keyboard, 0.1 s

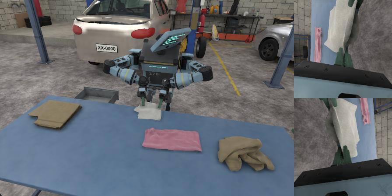R -12 754 1162, 6 58 -82, -12 -81 -58, 5. L 111 754 1138, -30 59 -75, 12 81 58, 4. Base. Camera 1588, 1 51 86, 100 -2 0

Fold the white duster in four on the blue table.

R> r1 x5 L> r1 x4
